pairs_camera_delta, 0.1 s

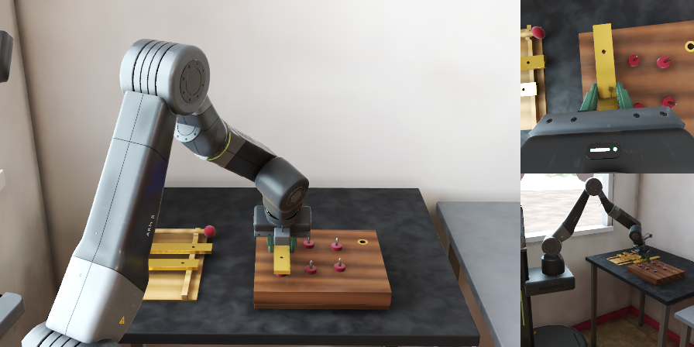R 45 152 1500, 1 59 81, 100 1 -2, 31. Camera 1644, -1 -91 -42

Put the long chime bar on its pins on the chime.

position x=-1 y=+6 z=+2 rotation rx=+0.2 ry=+0.2 rz=-0.3 grip=-31
